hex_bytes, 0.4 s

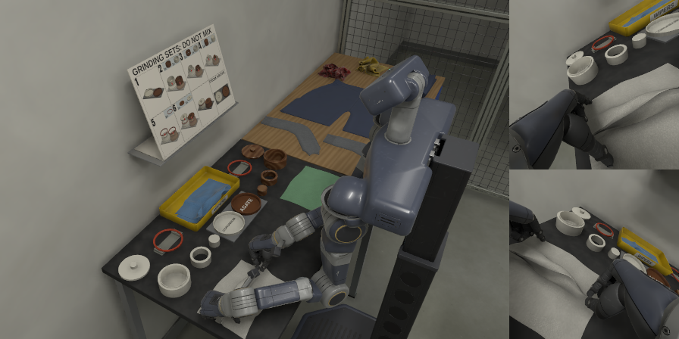R 16 1124 889, -10 98 -14, -88 -2 48, 0, tips 14 29 124, 18 43 123, 6 45 63, -10 43 56, -22 42 51. L -99 1158 741, 8 98 16, 87 1 -48, 74, tips 15 14 122, 15 -105 124, 7 -44 75, -10 -40 66, -21 -40 59. Base. Camera 1170, 0 63 78, 100 -1 0

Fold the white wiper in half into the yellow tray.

800800800800800800FFF8008008008008008008008008008008008008008008008018237F58008008006DA8077EE807800800800800800800800800800800800800800800800
